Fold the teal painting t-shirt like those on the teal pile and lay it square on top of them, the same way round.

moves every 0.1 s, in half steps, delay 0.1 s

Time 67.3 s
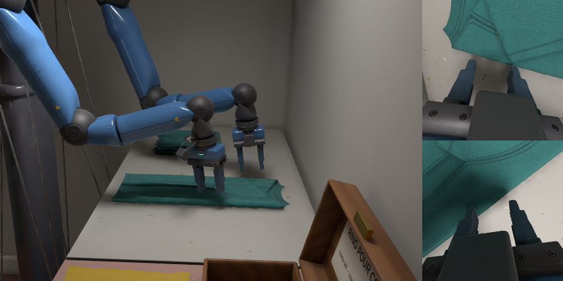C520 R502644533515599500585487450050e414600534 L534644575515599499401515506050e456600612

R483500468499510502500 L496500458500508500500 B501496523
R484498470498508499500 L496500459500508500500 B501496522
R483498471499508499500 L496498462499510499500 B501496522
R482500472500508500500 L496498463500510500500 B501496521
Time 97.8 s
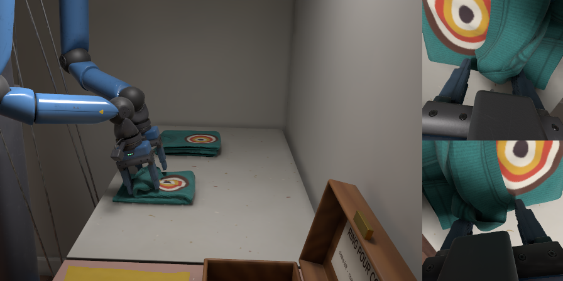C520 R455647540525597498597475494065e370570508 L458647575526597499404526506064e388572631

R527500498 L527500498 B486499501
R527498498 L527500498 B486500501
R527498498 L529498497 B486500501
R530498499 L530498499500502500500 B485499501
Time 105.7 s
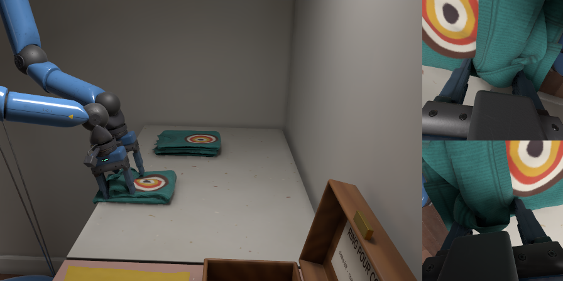C520 R437651541526597499596474494065e349571522 L440651576526596498404526506064e358569614

R486502499 L488504501
hold
hold
hold
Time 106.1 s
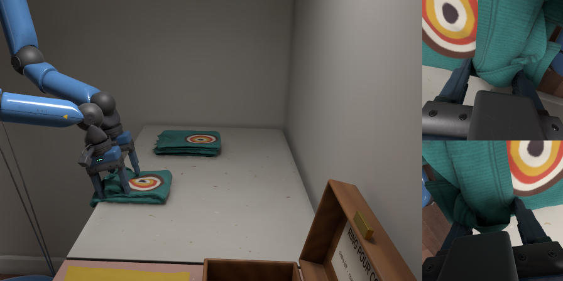C520 R435651541526597499596474494065e346571522 L437651576526596498404526506064e356570615

hold
hold
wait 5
R500500502501500512500 L498498500501500512500
R502496502502500524500 L500496498502500524500
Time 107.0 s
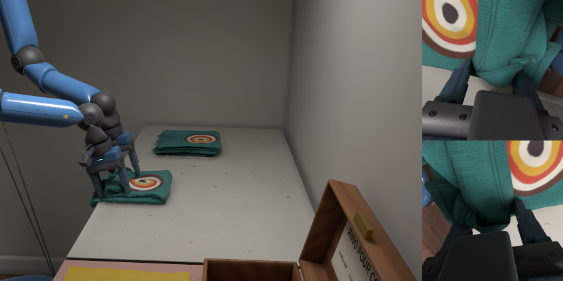C520 R434652541525597499597475494065e348571522 L437651576525597498403525506064e357570615

R506492503501500526500 L506492497501500528500
R508490503501500526500 L506490497501500528500
R506488503501500526500 L504488496501500526500
R502486502501500528500 L502488498501500526500
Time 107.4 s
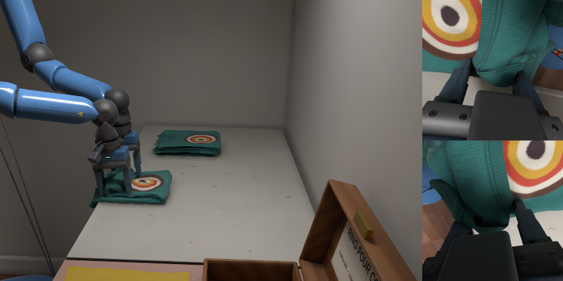C520 R436650542505600500600495494065e360568524 L438650575504600500400504506064e369566610

R496488502501500530500 L496488500503500528500
R490490501501500530500 L490490499503500532500
R488492501501500532500 L488492501501500532500
R488492501501500530500 L488490501501500530500
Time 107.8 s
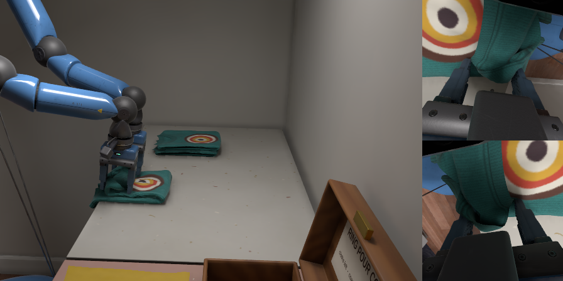C520 R435648542485599501599515494065e370564526 L437648575484599501401484506064e379561606

R482492502502500518500 L480492502500500518500
R472496501501500508500 L472496501501500506500
R464498500 L464498502502500502500
R464496502 L466496501
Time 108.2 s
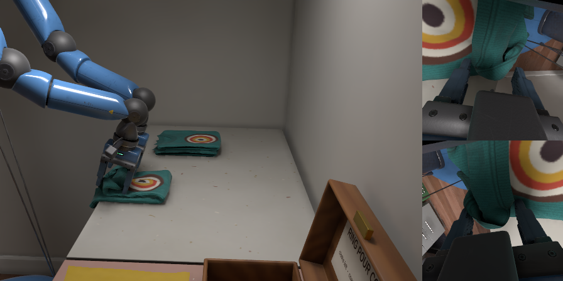C520 R430647543470595502595530494065e373562526 L432647576470595502405470506064e382559605

R468498503 L468498501500500502500
R472500501500500502500 L470500501
R472502501 L472500501
R472500501500500502500 L474500503
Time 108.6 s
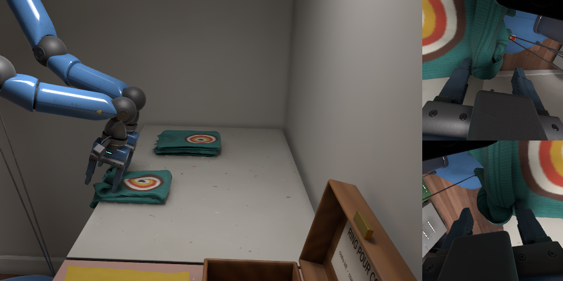C520 R423646543469595502595531494065e366565525 L424646576469595502405469506064e374563608

R482498500 L482500502
R492498501
hold
L500500500500500502500
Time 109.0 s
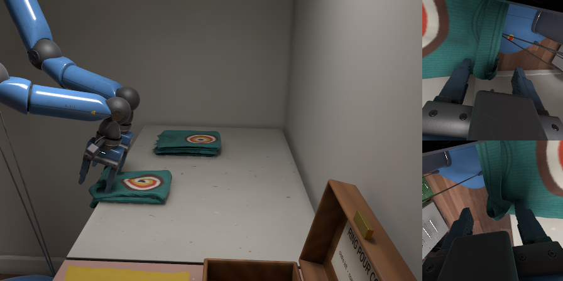C520 R419646543469595502595531494065e363566525 L421646576469595502405469506064e372564609

hold
hold
hold
hold
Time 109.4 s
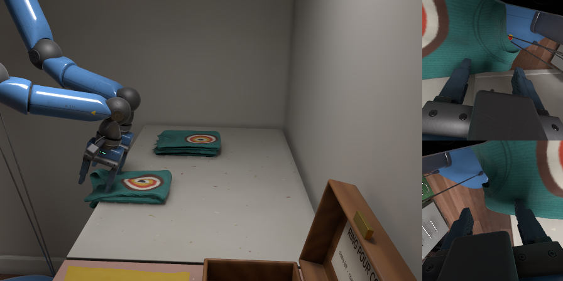C520 R420646543469595502595531494065e363566525 L421646576468595502405468506064e372564608

hold
hold
hold
hold
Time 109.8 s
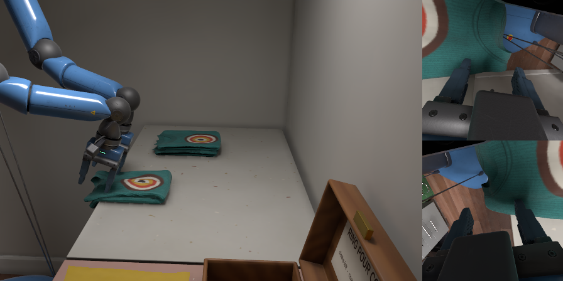C520 R419646543469595502595531494065e363566525 L421646576468595502405468506064e372564608

hold
R500500500
hold
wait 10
R480502500501500494500 L482502500499500494500
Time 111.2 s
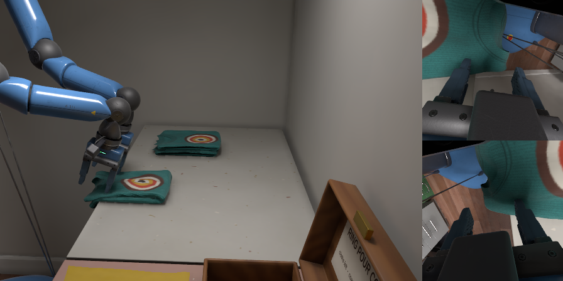C520 R420646543469595502595531494065e364566525 L421646576468595502405468506064e372564608

R460506502499500488500 L462506502499500486500
R449508503499500486500 L449508503500500484500
R451506503500500484500 L449506503499500486500
R452506501500500484500 L452506501499500486500
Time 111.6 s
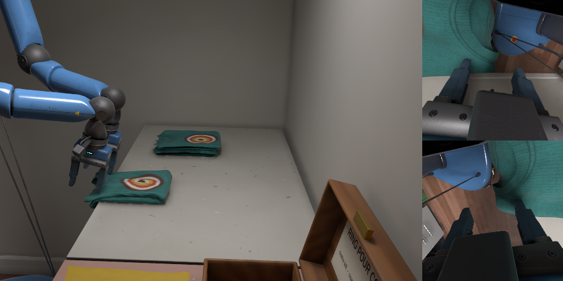C520 R410648544479598502598521494065e348571522 L412648577479598502403479506064e358569614

R456506502499500486500 L456506502500500484500
R468508503500500482500 L470508503498500482500
R480506502500500476500 L480506502496500478500
R484504500501500474500 L482504502496500476500
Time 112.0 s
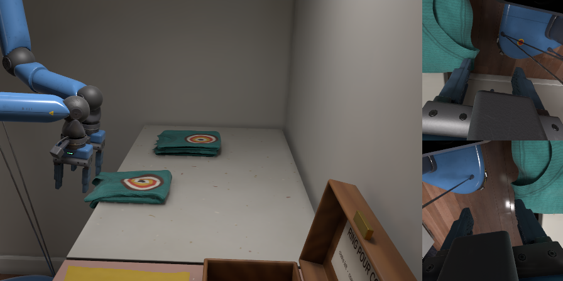C520 R403649544494600501600506494065e333572518 L405649577493600500400493506064e344572621

R482504500503500474500 L482504502496500476500
R482504500503500474500 L482504502495500473500
R484504500501500474529 L484504502495500473529
R492504501503498472500 L492504503495500471500
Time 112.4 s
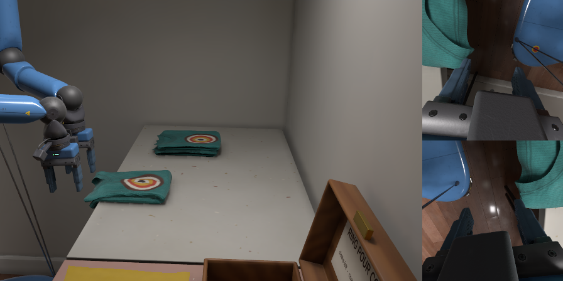C520 R399650545514599502599486494065e320571513 L401650578513599496401513506064e333572629

R498504500503498468500 L500504502493502469500
R502504498503498468500 L502504500493504469500
R502502500505498468500 L502502498493502469500
R502500500505498466500 L502502500493502467500
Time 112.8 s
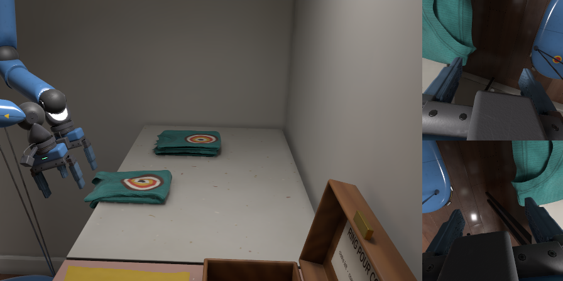C520 R399651545537593505593463495094e311569507 L401651578536593491407537506093e326571637

R502500500503498466500 L500502500493502467500
R500502500503498468500 L500500500493502467500
R502502498503498468500 L504500500493502469500
R516502500503498470500 L514504499493504471500
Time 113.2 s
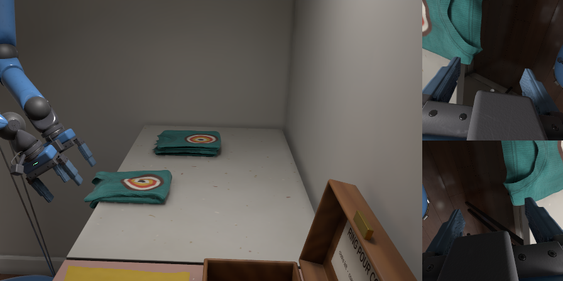C520 R399651544559580507581441495094e306567501 L401651578558580486419559505093e324569644

R528504499503496472500 L528504499495504473500
R534506497501496474500 L532506499497502474500
R532506497501498474500 L534506497497502474500
R532506497501498474500 L532506497496502476500
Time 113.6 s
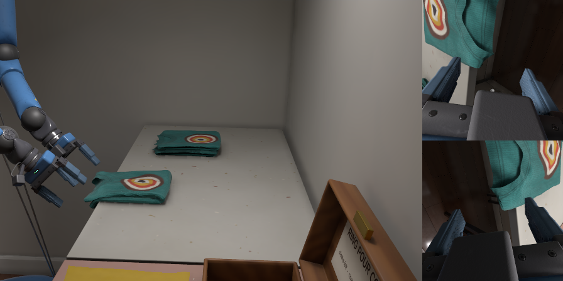C520 R406652544574566510567426496094e308568502 L408652578572566481433574504093e325570642

R530504499500498476500 L530504501496502476500
R528504499500500476500 L528502499498502476500
R528502499500498476500 L526504499498502478500
R522502498500498480500 L524502498498502480500
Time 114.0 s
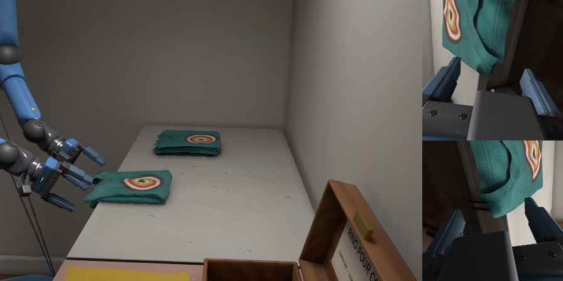C520 R412653544585552511552415497094e312569506 L414653577583552479447585504093e328571638

R514500499500500480500 L516500502498500480500
R510500499500500480500 L510500499498500480500
R510498501500500480500 L508500499498500482500
R508498499500500482500 L508498499500500482500
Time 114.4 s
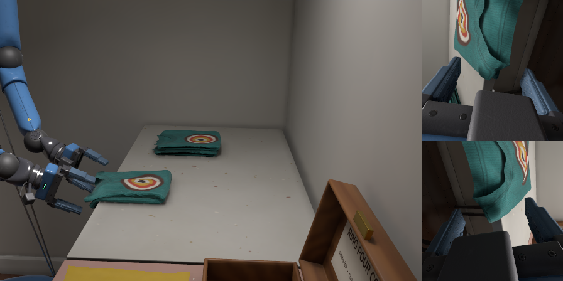C520 R415654543592539511539408498094e317571509 L417654577589539477460592502093e332572633

R508498501500500482500 L508498501500500480500
R506500501499500486500 L506498499500500484500
R504498500499500492500
hold
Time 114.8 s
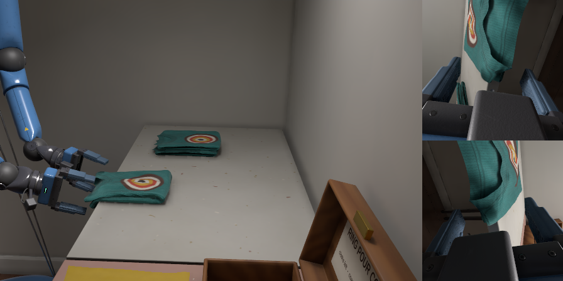C520 R416654544595529511530404498094e322572511 L418653577593529477471596502093e336572629

L500500502
hold
hold
R510500499 L510498499
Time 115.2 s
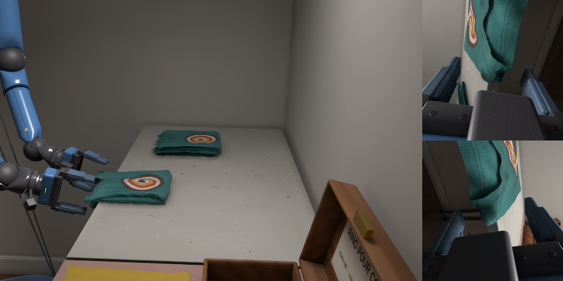C520 R416653544595529511529404498094e322572511 L418653577593529477470595502093e336572629

R522498498 L522498498
R526498499 L526498499
R524498498 L526498499
R524496500 L524496498
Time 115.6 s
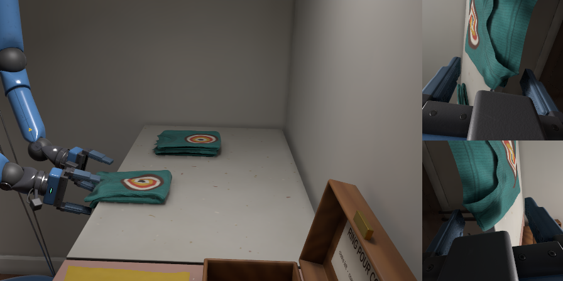C520 R422653543595529511529404498094e324572514 L424653577593529477470595502093e337572626

R524496498500500500488 L522496500500500500488
R512494499 L512494499
R502492500500500500475 L500492500500500500475
R492492501 L492492501
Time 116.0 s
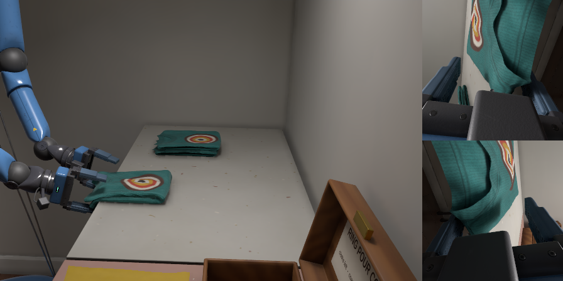C520 R425652543595529511529404498094e325572514 L427652576593529477470595502091e337572626

R486494501500500500462 L490494501500500500465
R484496500 L490496501
R486496501500500500477 L490496501500500500482
R490496501 L492496499
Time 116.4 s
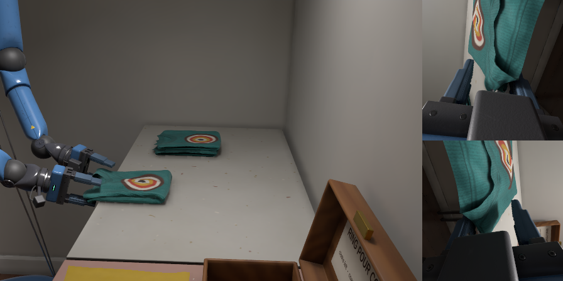C520 R422651543595529511530404498044e322572512 L424651577593530477470595502044e336572628

L496496500
R502498500 L500498500
R508498499 L504498500
R512498499 L508498499
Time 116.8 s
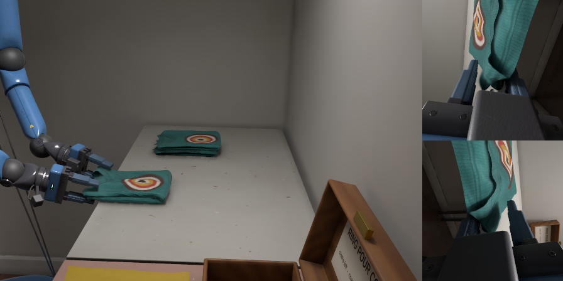C520 R422650543595529511530404498044e321572512 L424650577593530477470595502044e335572629

R510498499 L508500499
L504500500
R502500500
R500500500
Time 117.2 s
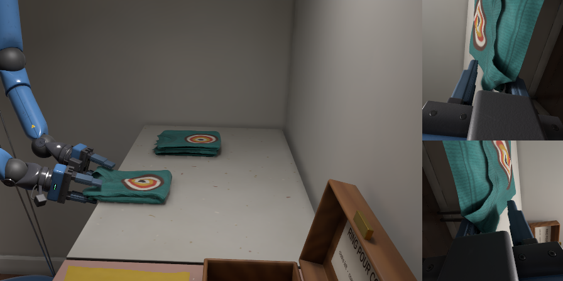C520 R423650543595529511530405498044e322572513 L425650577593530477470595502044e336572628

hold
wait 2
R494502499500500500491 L494502499500500500491
R488506501500500500482 L488506501500500500482
R488508501 L488508501
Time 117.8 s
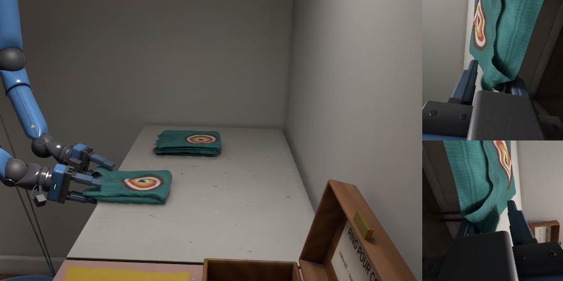C520 R422651543595529511530404498044e322572513 L424651577593530477470595502044e335572628

R492506501500500500473 L492506499500500500475
R496504502 L496504500
R498504500500500500490 L498504500500500500491
R498506500500500500491 L498506500500500500491
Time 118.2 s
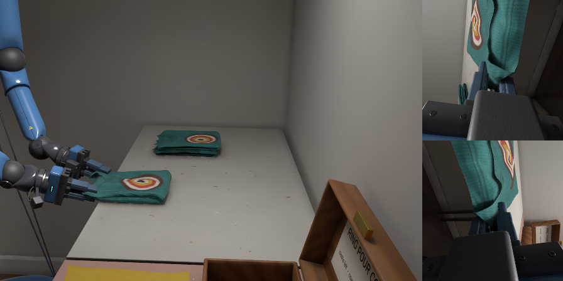C520 R421652543595529511529404498017e322572513 L423652577593530477470595502017e336572628

R498506500500500500493 L498506500500500500495
R500504500500500500495 L500502500500500500495
L500500500500500500495
hold
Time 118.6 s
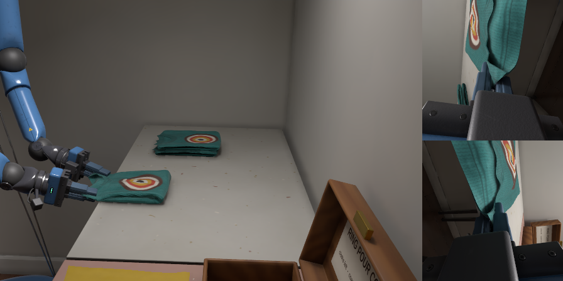C520 R421653543595529511529404498008e324572513 L423653577593529477470596502008e337572627

hold
R500500500
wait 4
R502488498499500506500 L502488502499500506500
R504472498501500512500 L504474500501500512500
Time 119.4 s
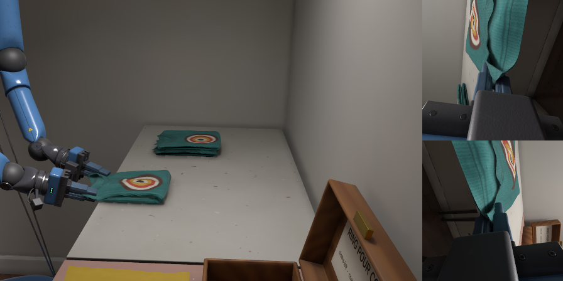C520 R421653543595529511530405498008e322572512 L423653577593530477470595502008e335572629

R504464498500500516500 L506464501500500516500
R504462500500500516500 L506460501500498516500
R506464501501500514500 L506464499501500512500
R508468499501500512500 L508470499501500512500
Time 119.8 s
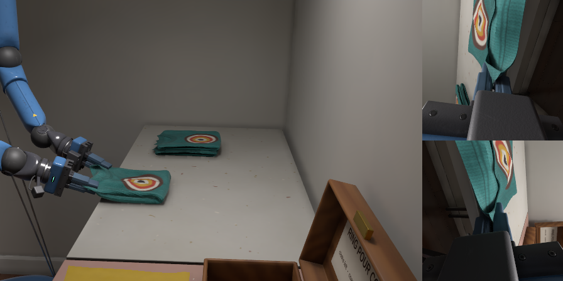C520 R422645543591540511541409498008e313570509 L424645577589540478459591502008e329571635

R510472499501500510500 L508472501501500512500
R510472499501502510500 L510472499501500510500
R510474499501502512500 L510474501501500510500
R510474499501500512500 L510472499501500512500
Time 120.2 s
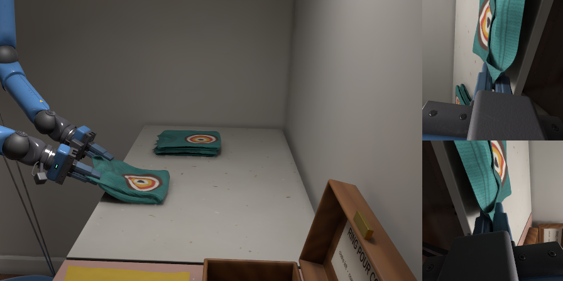C520 R424639543588546511547412497008e311569508 L426639577586547478453588503008e326571637

R514470499501500512500 L514470499501500512500
R518466500501500514500 L518466500501500514500
R522462500500500516500 L522462500500500516500
R526460501500500518500 L526460499500500516500
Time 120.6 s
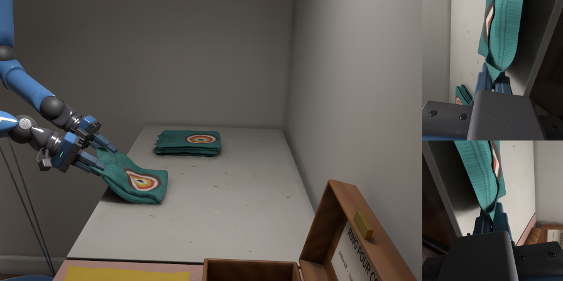C520 R428631543582556511556418496008e310569510 L429631577580556478443582503008e324571636

R528458499500498518500 L530458497500500518500
R530458499502498518500 L530458497502500518500
R532458499502500518500 L532458497502500518500
R534458499500500518500 L534460497500500518500
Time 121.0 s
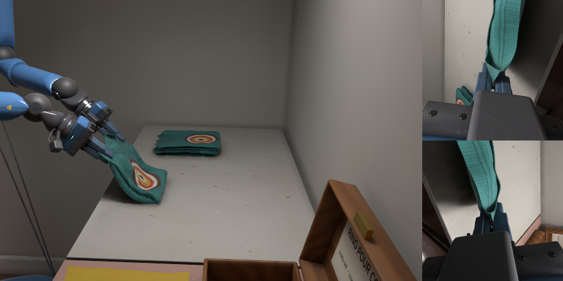C520 R434622542574566513567426496008e316571513 L436622576572566479433574504008e329572631

R538460500500500516500 L538460498500500518500
R540462498500500516500 L540462498502500516500
R543464496500500516500 L542464498502500516500
R543466496500502516500 L542466498500500516500
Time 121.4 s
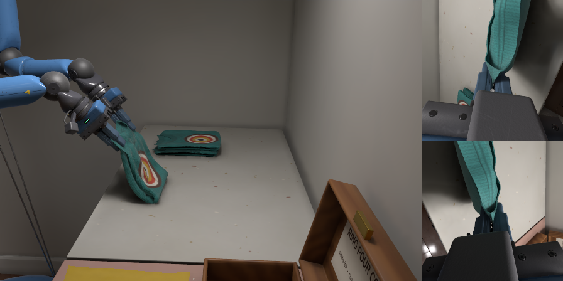C520 R441614542566574513575434496008e325572516 L443614575564574479425566505008e336572626

R542468498501502514500 L542468498501500514500
R542468498501500514500 L542468498501498512500
R540468498501500512500 L542468498501498512500
R540468498501500510500 L540468498501500510500
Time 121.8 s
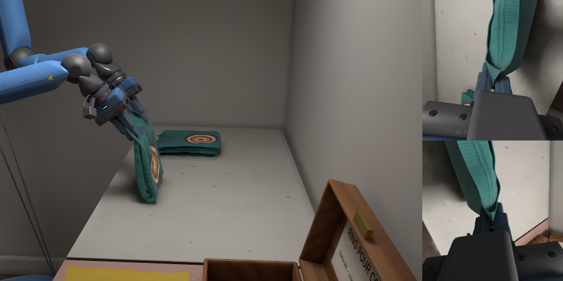C520 R452606541557581513582443495008e343572520 L454606575555581480418556505008e352571619

R538470498501500510500 L538468498501500510500
R536468498501500508500 L536468500501500508500
R534466497499500506500 L532466499499500506500
R528466499499500506500 L528468499499500506500
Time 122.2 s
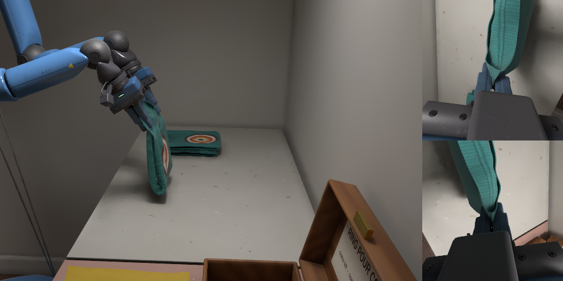C520 R460600541552584514586449495008e353570521 L462600574549585480414551505008e361569616

R524466500 L524466498
R520466500500500504500 L522466498500500504500
R518466498 L518466500
R516468498 L516468500
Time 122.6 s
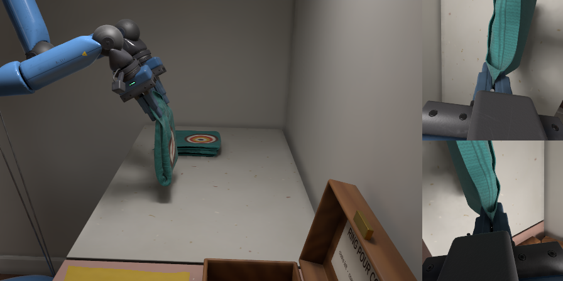C520 R466593541549586514587451495008e362567522 L468593574547586480413548505008e369566613

R512476499 L512476499
R506486501 L506486501
R500496500 L500496500
hold
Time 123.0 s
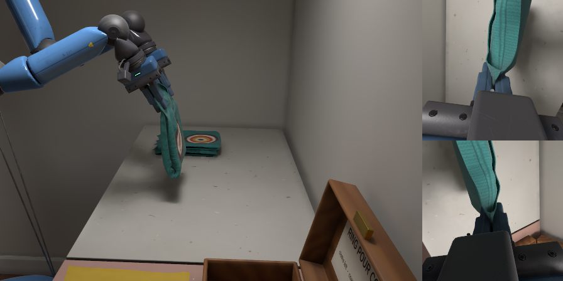C520 R468588540548586514587452495008e366565522 L471588574546586480412548505008e373564612

hold
hold
hold
hold
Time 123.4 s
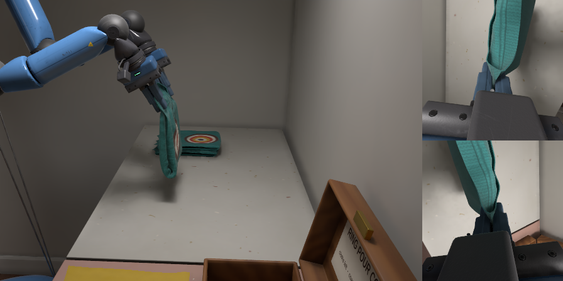C520 R468588540549586514587452495008e366565522 L471588574546586480413548505008e373564612

hold
hold
hold
hold
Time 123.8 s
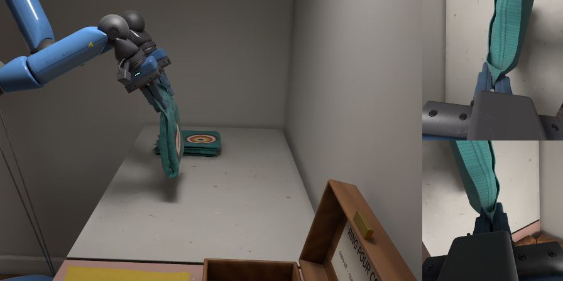C520 R468588540549586514587452495008e366565522 L471588574546586480413548505008e373564612

hold
B500501500
B502509500
B505521500
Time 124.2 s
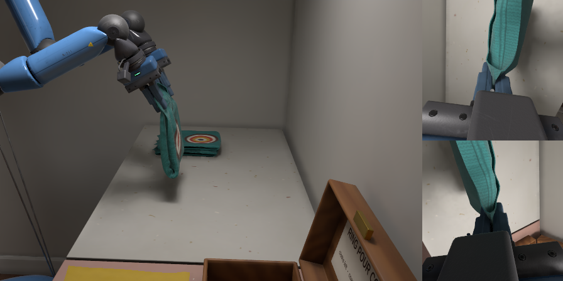C520 R468588541549586514587452495008e366565524 L471588574546586480413548505008e373564613

L501500506500500502500 B509533501
B512544501
B513552501
B514557501
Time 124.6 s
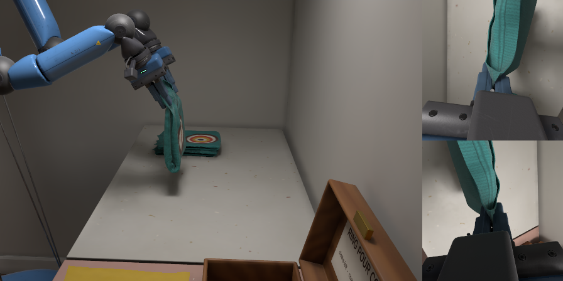C520 R473588556549586514587452495008e372565542 L475588589546587481412548505008e379564631

B515559501
B515559501
L496498496 B514554501
B512548501
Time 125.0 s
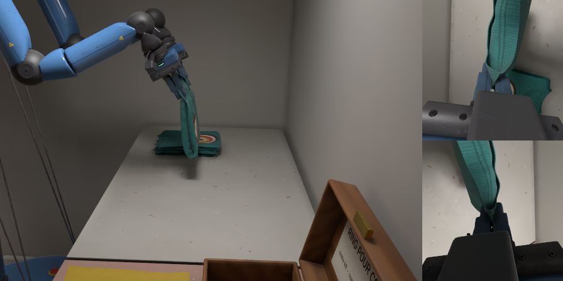C520 R481588581548586514587452496008e378565562 L483588614546587480412548505008e386564651

B510539500
B508529500
R497498492502500500500 B505517501
hold
